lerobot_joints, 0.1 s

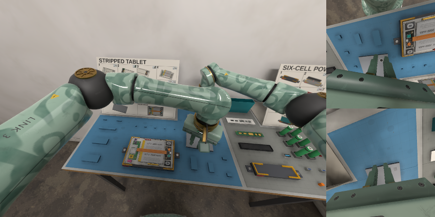R joints 93 31 -87 75 -130 106 21, 598 -196 866, 0 0 -100, -18 -98 0, 18. L joints 104 -10 -97 88 124 -100 97, 386 -126 898, -1 1 -100, 51 86 0, 17. Torso joints 253. Base. Head 0 45. Camera 184 -1 1290, 71 0 -71, 0 -100 0
{"right_j1.pos": 93.1, "right_j2.pos": 30.8, "right_j3.pos": -86.7, "right_j4.pos": 75.2, "right_j5.pos": -130.2, "right_j6.pos": 105.6, "right_j7.pos": 21.2, "right_grip.pos": 16, "left_j1.pos": 104.2, "left_j2.pos": -9.6, "left_j3.pos": -97.0, "left_j4.pos": 87.9, "left_j5.pos": 124.2, "left_j6.pos": -99.6, "left_j7.pos": 97.2, "left_grip.pos": 15, "t1.pos": 253.0, "forward.pos": 0.0, "left.pos": 0.0, "turn_left.pos": 0.0, "pan.pos": -0.1, "tilt.pos": 45.0}

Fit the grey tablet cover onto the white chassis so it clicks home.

{"right_j1.pos": 92.2, "right_j2.pos": 30.6, "right_j3.pos": -86.5, "right_j4.pos": 74.8, "right_j5.pos": -130.6, "right_j6.pos": 104.5, "right_j7.pos": 21.9, "right_grip.pos": 16, "left_j1.pos": 103.2, "left_j2.pos": -13.6, "left_j3.pos": -100.0, "left_j4.pos": 83.3, "left_j5.pos": 122.2, "left_j6.pos": -95.2, "left_j7.pos": 107.3, "left_grip.pos": 15, "t1.pos": 253.2, "forward.pos": 0.1, "left.pos": -0.3, "turn_left.pos": 0.0, "pan.pos": -0.2, "tilt.pos": 45.0}
